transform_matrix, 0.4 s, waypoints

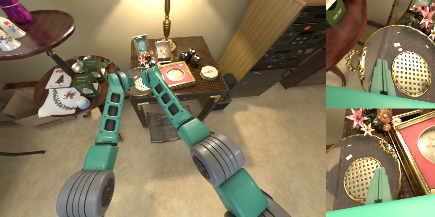R 779 -36 37, 67 0 -74, 0 -100 0, 0. L 778 116 36, 67 0 -74, 0 -100 0, 0. Base. Camera 264 -12 578, 47 -9 -88, -19 -98 0
right matrix: 0.744 0.001 0.668 0.779 0.002 -1.000 -0.001 -0.036 0.668 0.002 -0.744 0.037; gripper: 0.000
left matrix: 0.742 0.003 0.671 0.778 0.002 -1.000 0.003 0.116 0.671 -0.001 -0.742 0.036; gripper: 0.000
base: 0.000 0.000 0.000

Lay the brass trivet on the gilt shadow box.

right matrix: 0.743 0.002 0.669 0.780 0.002 -1.000 0.000 -0.035 0.669 0.001 -0.743 0.035
left matrix: 0.741 0.002 0.672 0.779 0.001 -1.000 0.002 0.116 0.672 -0.001 -0.741 0.034
